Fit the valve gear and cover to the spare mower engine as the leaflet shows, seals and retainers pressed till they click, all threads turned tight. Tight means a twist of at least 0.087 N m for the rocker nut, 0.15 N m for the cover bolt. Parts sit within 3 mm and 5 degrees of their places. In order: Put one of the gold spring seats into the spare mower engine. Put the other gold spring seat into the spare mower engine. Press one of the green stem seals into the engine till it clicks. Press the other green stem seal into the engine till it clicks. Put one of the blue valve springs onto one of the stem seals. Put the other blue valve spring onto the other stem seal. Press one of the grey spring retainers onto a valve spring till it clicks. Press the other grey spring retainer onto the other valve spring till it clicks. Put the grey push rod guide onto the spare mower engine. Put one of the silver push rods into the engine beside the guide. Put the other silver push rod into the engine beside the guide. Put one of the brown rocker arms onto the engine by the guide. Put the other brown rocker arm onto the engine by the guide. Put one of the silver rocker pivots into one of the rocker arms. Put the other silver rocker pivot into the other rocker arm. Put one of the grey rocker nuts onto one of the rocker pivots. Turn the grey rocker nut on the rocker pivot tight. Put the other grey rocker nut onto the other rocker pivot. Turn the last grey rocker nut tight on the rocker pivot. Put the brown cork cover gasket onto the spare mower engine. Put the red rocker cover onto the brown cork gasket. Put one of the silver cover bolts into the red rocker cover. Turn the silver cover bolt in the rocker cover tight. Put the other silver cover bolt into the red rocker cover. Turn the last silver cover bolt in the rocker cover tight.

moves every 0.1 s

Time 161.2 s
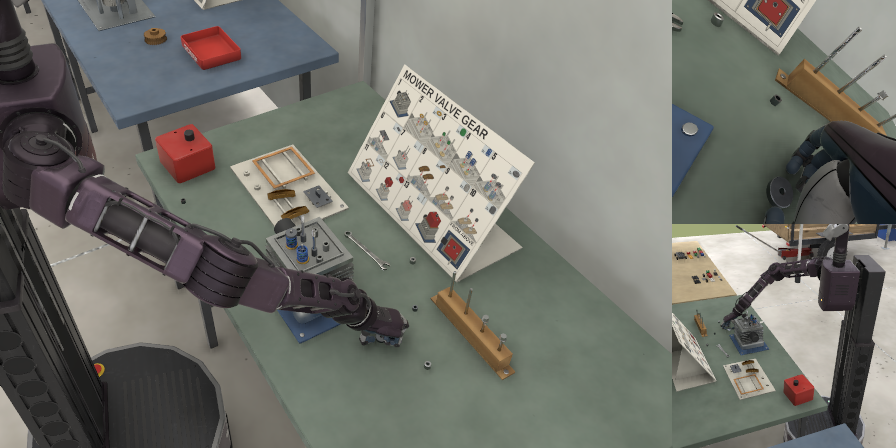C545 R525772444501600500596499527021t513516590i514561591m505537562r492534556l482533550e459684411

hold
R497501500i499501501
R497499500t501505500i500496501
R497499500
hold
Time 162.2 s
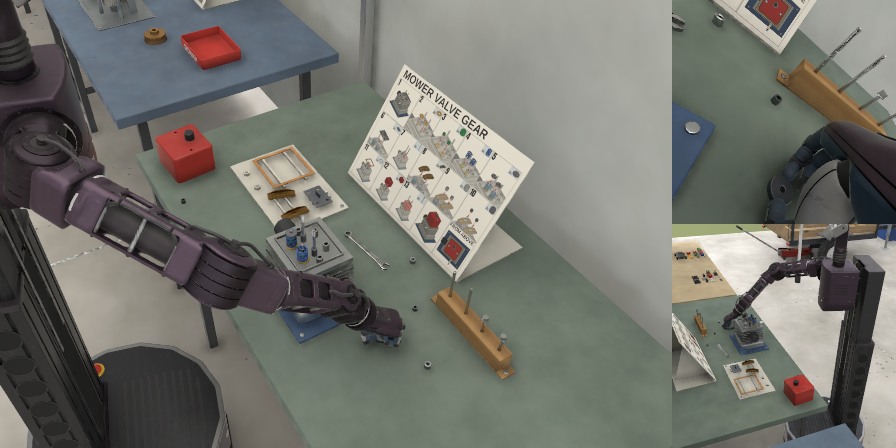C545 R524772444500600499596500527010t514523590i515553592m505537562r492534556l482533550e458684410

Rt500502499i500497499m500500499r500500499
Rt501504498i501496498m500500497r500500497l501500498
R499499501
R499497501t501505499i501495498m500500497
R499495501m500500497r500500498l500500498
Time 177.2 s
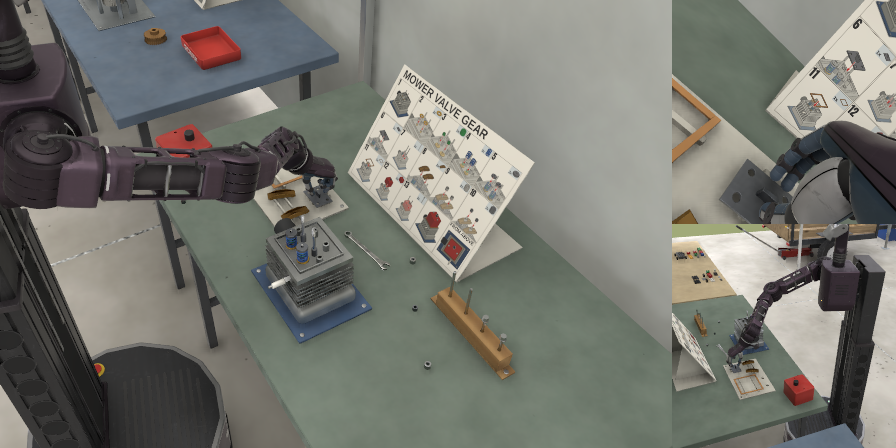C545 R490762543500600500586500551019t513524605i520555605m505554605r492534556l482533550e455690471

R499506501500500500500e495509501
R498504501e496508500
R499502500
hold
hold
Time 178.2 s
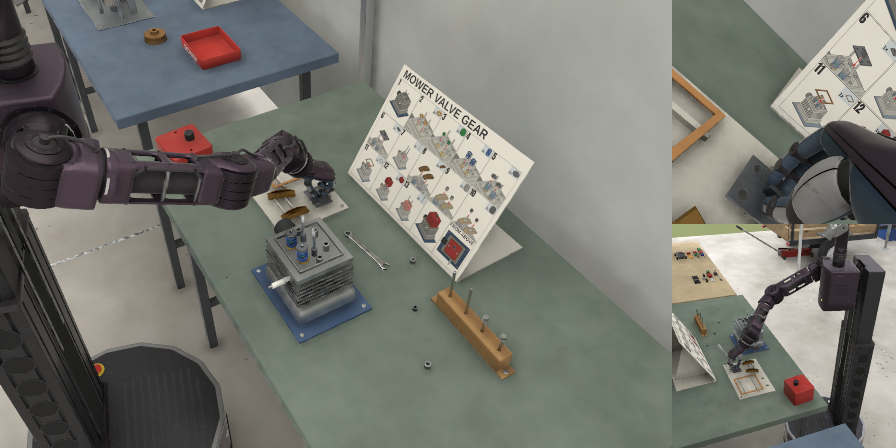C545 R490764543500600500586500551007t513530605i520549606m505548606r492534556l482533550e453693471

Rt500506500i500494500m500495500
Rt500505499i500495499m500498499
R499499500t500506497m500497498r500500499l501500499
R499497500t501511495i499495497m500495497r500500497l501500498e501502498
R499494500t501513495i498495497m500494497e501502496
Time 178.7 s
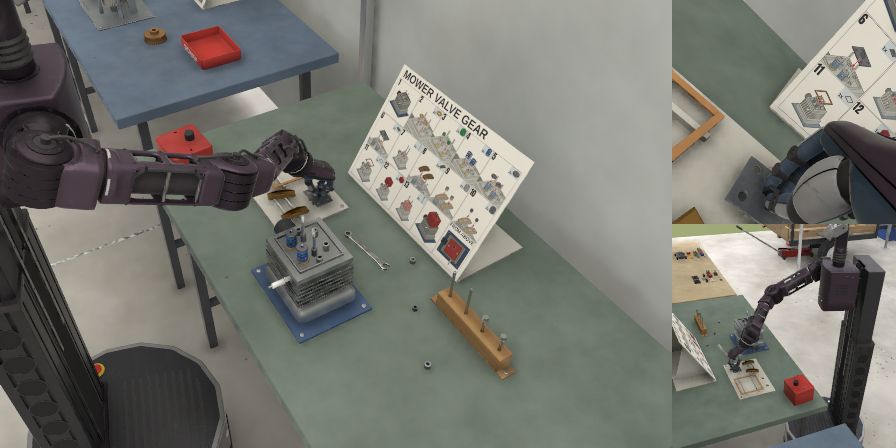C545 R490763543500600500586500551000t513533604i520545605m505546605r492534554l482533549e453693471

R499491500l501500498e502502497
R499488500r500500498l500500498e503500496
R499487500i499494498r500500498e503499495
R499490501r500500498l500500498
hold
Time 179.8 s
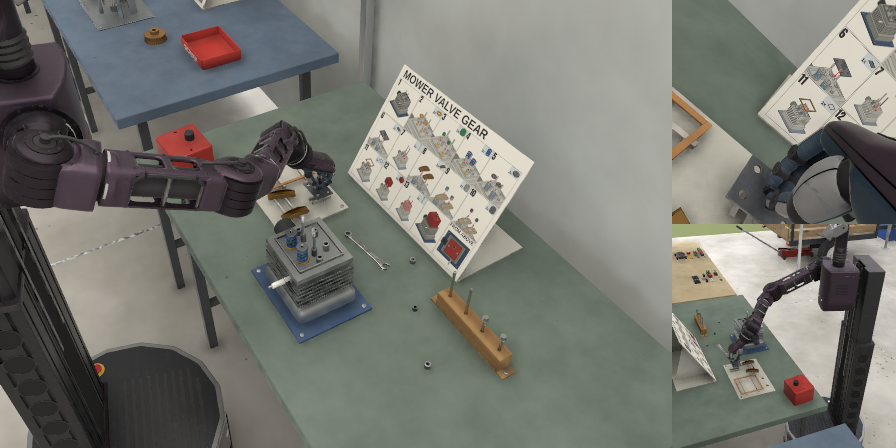C545 R490755541500600500586500551000t513533604i520545605m506546605r492534548l482535543e456692466

R499468469
R499463463t502512496r500501499
R499461460
R499461459e513477454
R499461458e510475453
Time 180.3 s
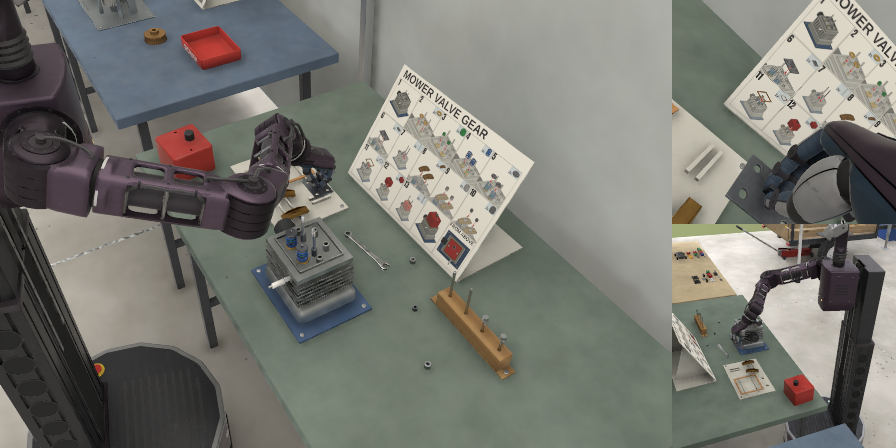C545 R490738522500600501586499551000t513533604i520546605m506546605r492535547l482535543e464683445

R499462457500500501500e507473454
R498463457
R498463456
R498464455500500500500
R499466455
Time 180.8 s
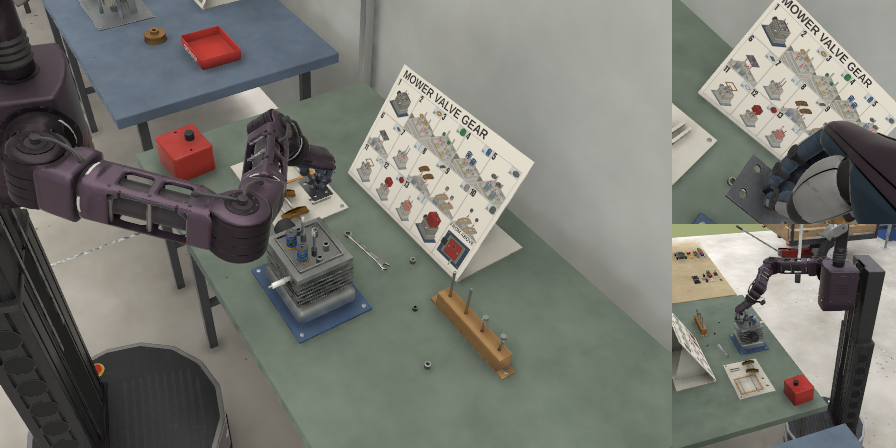C545 R490722503500600502586499551000t513533604i520546605m506546605r492535547l482535543e465672422

R499469454
R499474453500500501500
R499482453e480487453
R499492459e480493460
R499505471500500500500e485498474
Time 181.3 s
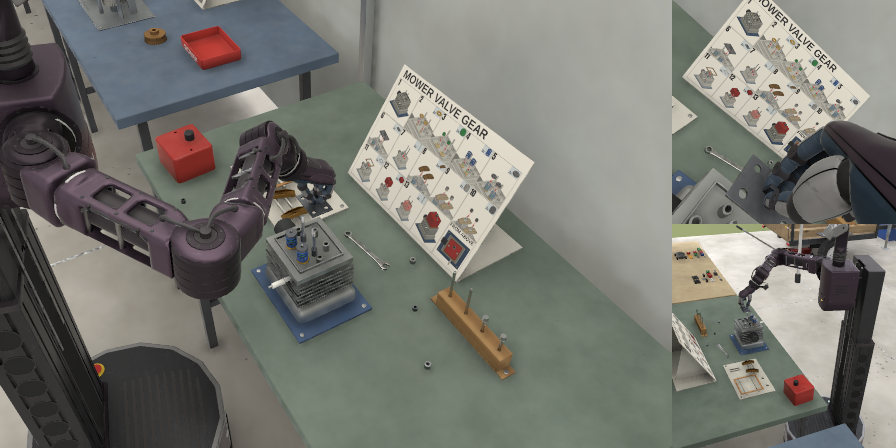C545 R490711479500600502586499551000t513533604i520546605m506546605r492535547l482535543e457665400

R499513484
R499515493
R499511498
R499506500
hold
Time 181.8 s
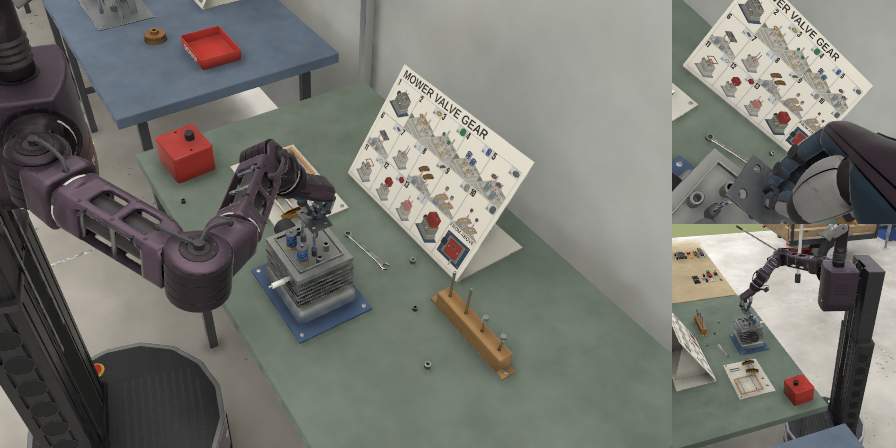C545 R490717475500600502586499551000t513533604i520546605m506546605r492535547l482535543e455667396

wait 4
R499499502
hold
hold
hold
R499500502
R499501502499500499500
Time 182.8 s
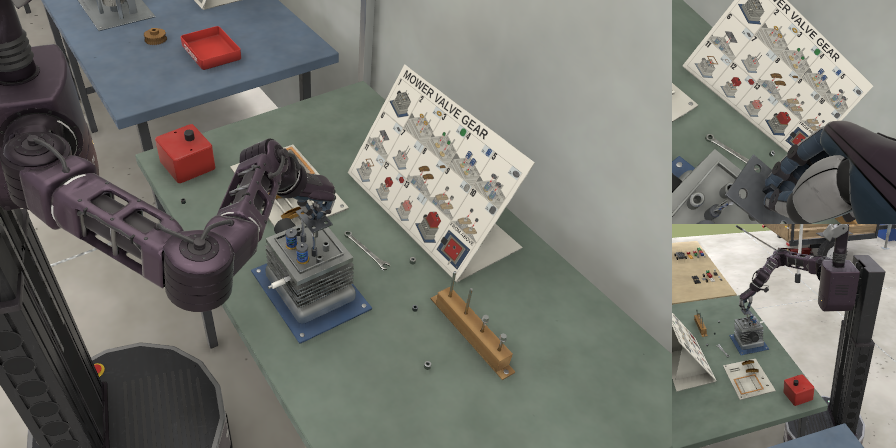C545 R490717476500600502586499551000t513533604i520546605m506546605r492535547l482535543e455667397

R499503502
R499504501
R499505501
R499504500500500499500
R499503501
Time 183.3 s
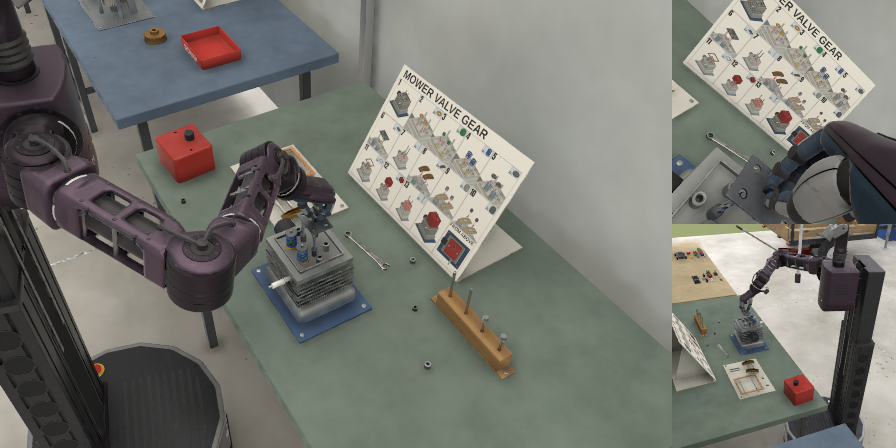C545 R491719476501600501586499551000t513533604i520546605m506546605r492535547l482535543e455669397

R499502501
R499502501
hold
hold
hold
R498500501499500499500
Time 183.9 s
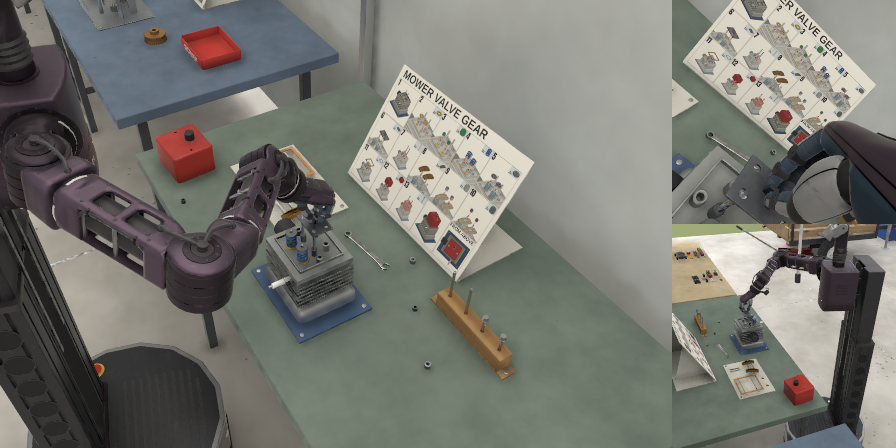C545 R491720476501600501586498551000t513533605i520546605m506546605r492535547l482535543e455669397

R498501500
R498507500
R499513500499500500500
R499517501
R499516501
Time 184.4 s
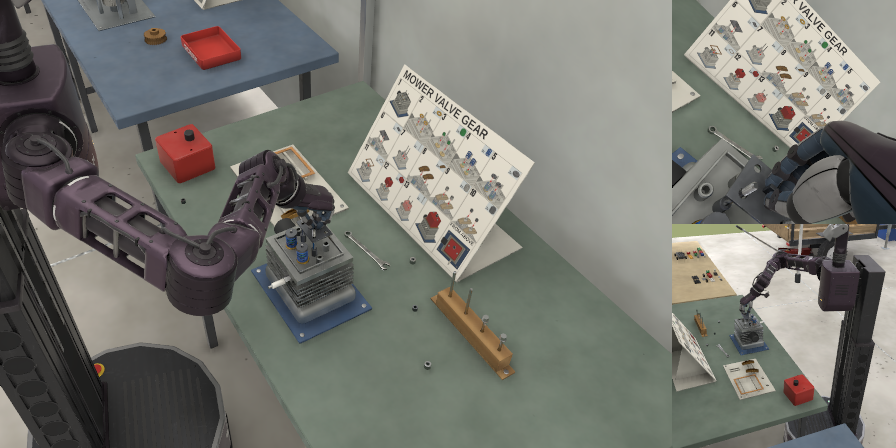C545 R490724476502600500586498551000t513533605i520546605m506546605r492535547l482535543e455671398

R499514501
R499511501
R499508501
R499505501
R499504501
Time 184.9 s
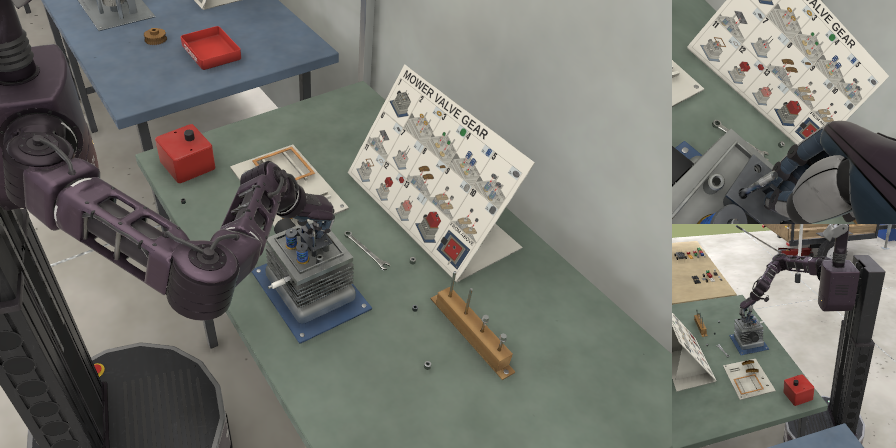C545 R490729476502600500586498551000t513533605i520546605m506546605r492535547l482535543e455674398

R499503501
hold
hold
Rt501509497i499496499m499495498r500501500
Rt500503499i500499499m500498499r500501500
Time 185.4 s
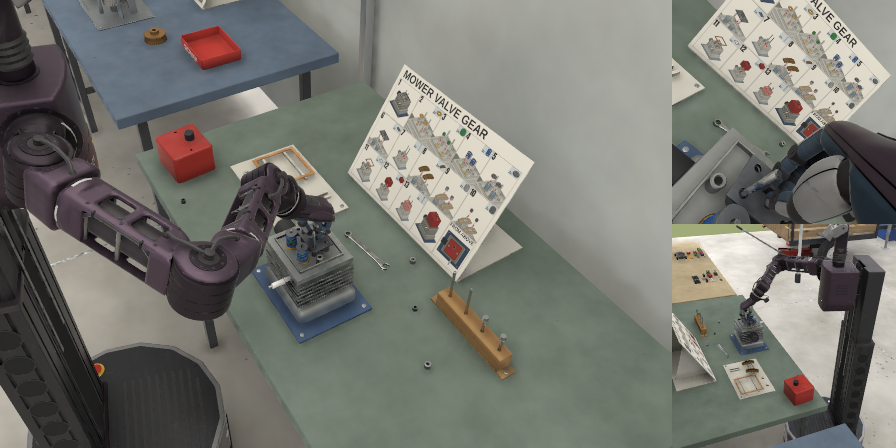C545 R490730476502600500586498551000t513533605i520546605m506546605r492536547l482535543e455675399

Rt500499500i500501500m500501500r500499500
Rt500497500i500503500m500503500r500499500
Rt500495500i500505500m500505500
Rt500493500i500506500m500506500r500499504l500499501
Rt500493500i500504500m500504500l500498505
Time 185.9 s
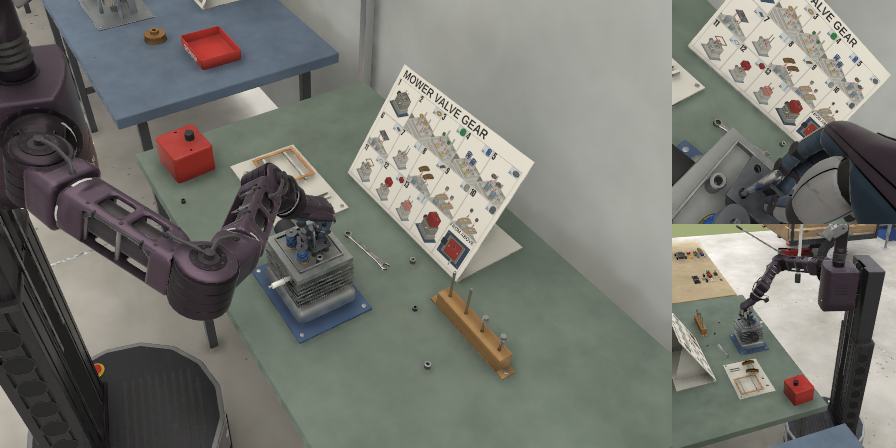C545 R490730476502600500586498551010t513529605i520551605m506551605r492535547l482535543e455675399

Rt500496500r499498508l500499503
Rt500499500r499499507
R499499500t500501500r499499506l500500501
R499495500r500500504
R499491501r500500501
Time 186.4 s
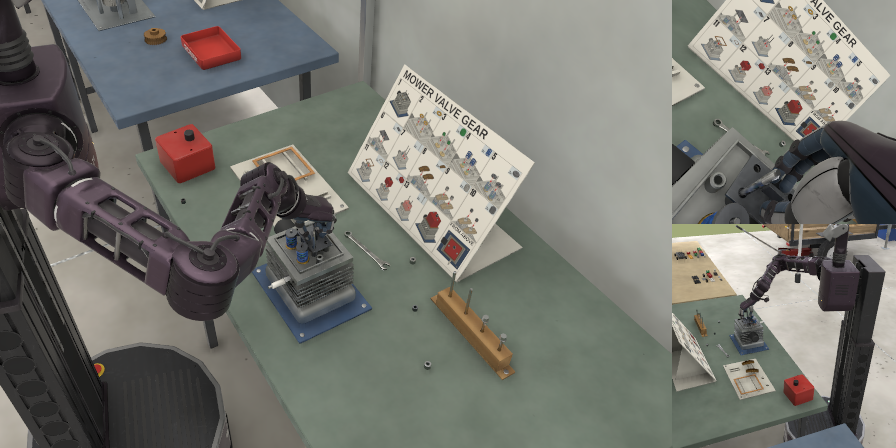C545 R490730476502600500586498551015t513525605i520553605m506553605r491534556l481533547e455674398

R499489501l501500501
R499486501r500500499l501500501
R499484501
R499488501l500500501
Rl500500502
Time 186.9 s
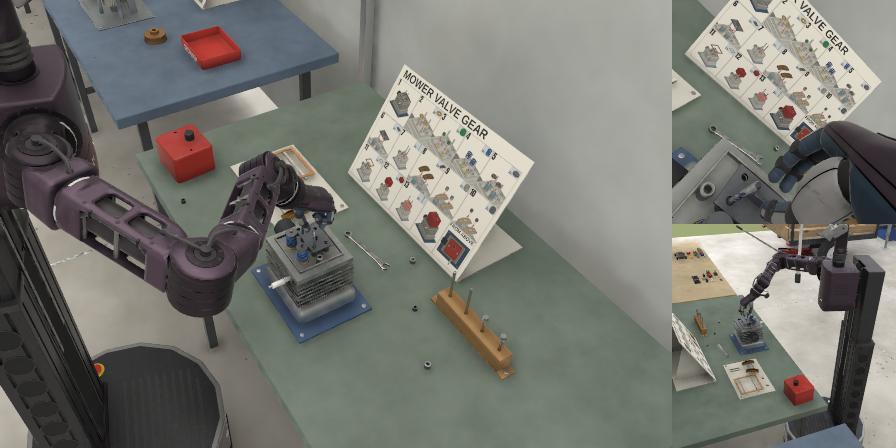C545 R490724476502600500586498551015t513526605i520553605m506553605r491534556l482533548e455672398

hold
hold
Rt500499500i500502500
Rt499492501i499511502m499494495
Rt499479502i497523502m498484480
Rt500469500i495530499m499484466
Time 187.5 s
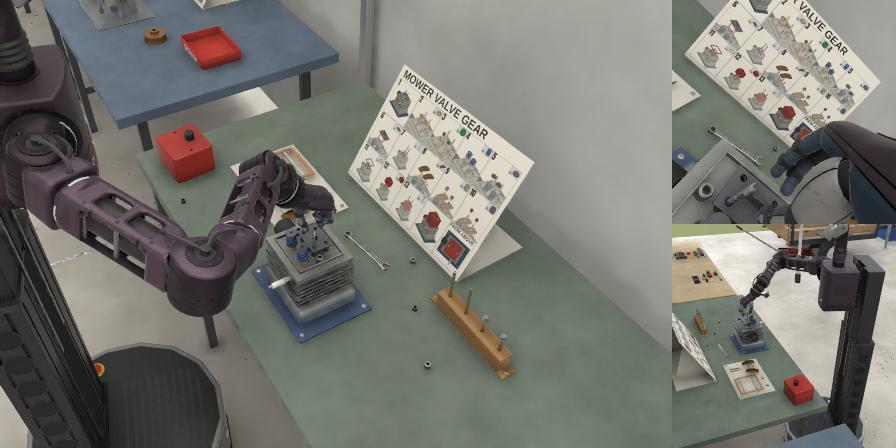C545 R490724476502600500586498551024t512518606i519564608m505545598r491534556l482533550e455672398

Rt500472497i495525496m500493468
Rm501500479
Rt500492498i497506498m501500490
Rm500499495
hold
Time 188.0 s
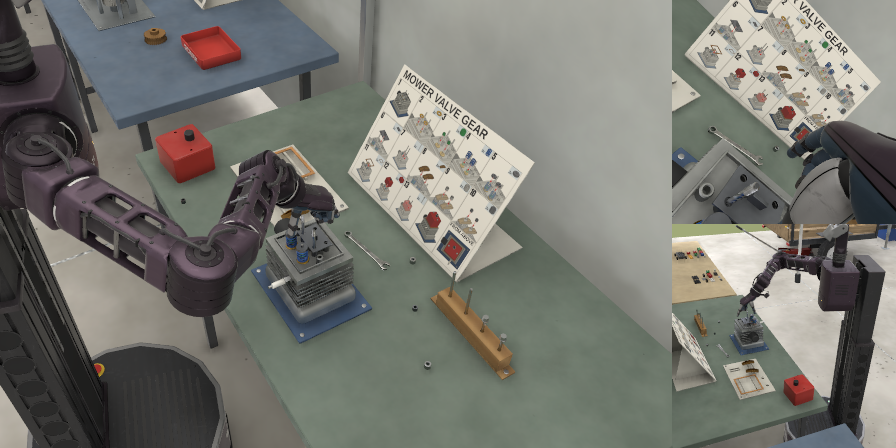C545 R490724476502600500586498551061t512490603i513589604m505536563r491534556l482533550e455672398

Rm500500499
R499497501
R499492500
R499485500e500489498
R499478500
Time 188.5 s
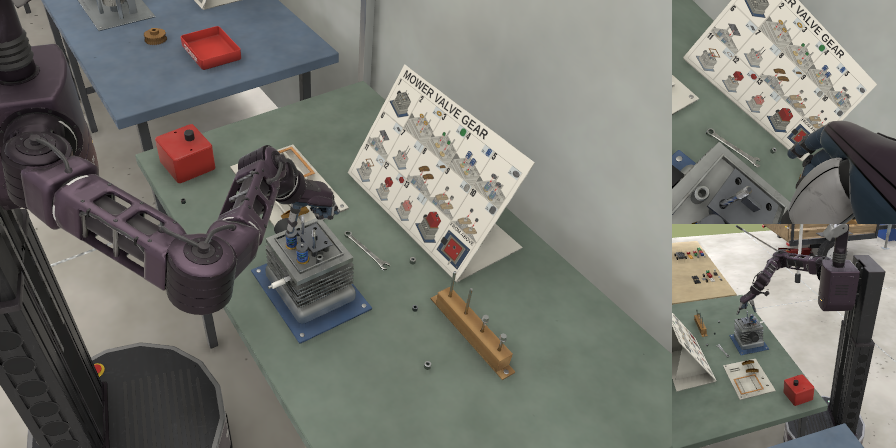C545 R490720476502600500586498551061t512489603i513589604m505536562r491534556l482533550e455670397

R499473501
R499472501
R499476501
R499486501
hold
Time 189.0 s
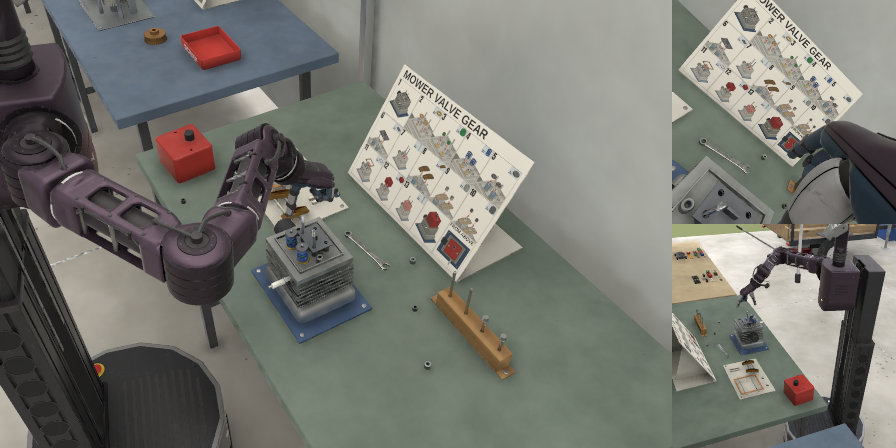C545 R490710476502600500586498551061t512489603i513589604m505536562r491534556l482533550e455664397

hold
hold
B502500502
B509497513
B522493530
B535490548
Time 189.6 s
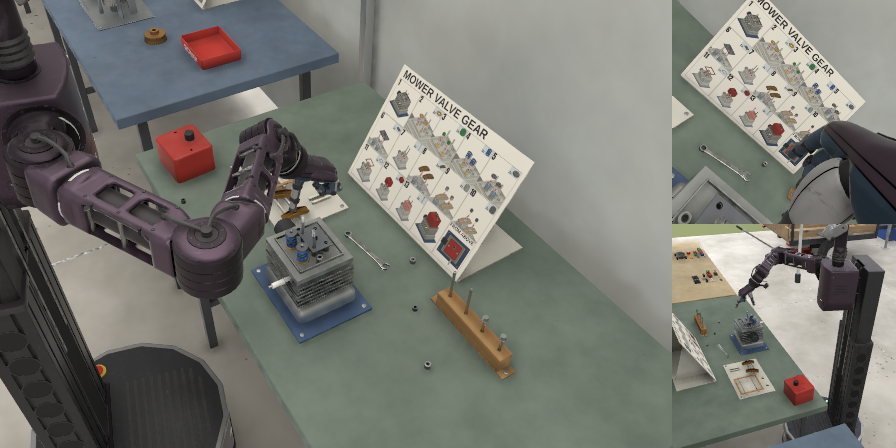C545 R493709481503600500584497554061t512489603i513589604m505536562r491534556l482533550e463664401

B543489558
B545488561
B542489558
B534491548
B522494530
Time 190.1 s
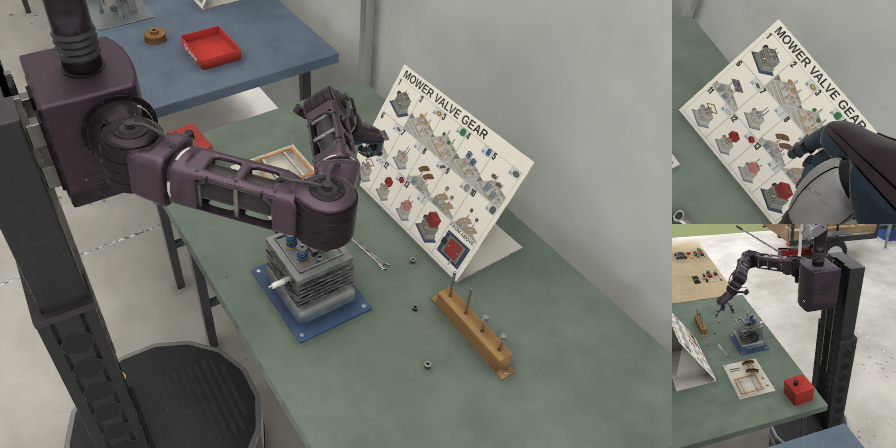C545 R513710509502600500571499570061t512489603i513589604m505536562r491534556l482533550e498664424

R495497499 B508498512
hold
hold
hold
hold
